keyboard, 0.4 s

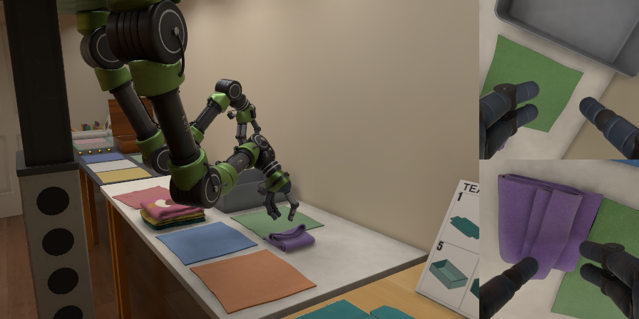R 129 449 1220, 15 99 8, -75 6 66, 36, tips 0 -27 145, 12 26 147, -12 26 147. L 37 262 1512, 15 99 8, 64 -16 75, 36, tips 0 27 146, 12 -26 147, -12 -26 147. Base. Camera 538, -1 21 98, 100 3 0

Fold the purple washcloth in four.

R> d9 f4 s8 i4 e3 j5 x9 thumb 0 3 -1 index 0 -5 0 middle 0 -4 -1
